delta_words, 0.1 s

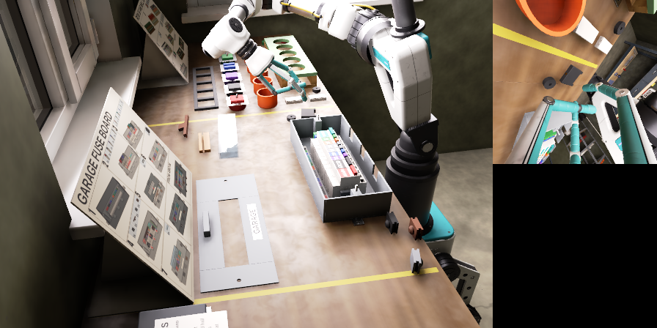R 127 600 1231, 69 72 -7, 72 -69 5, 46, tips 0 39 171, 21 12 200, -21 12 200. Base. Camera 666, -3 56 83, 100 6 0

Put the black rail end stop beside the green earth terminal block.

R left 3 down 33 away 15 tipaway 4 cw 4 tipright 3 open 1t500500500i500500500m499500500 B500500500
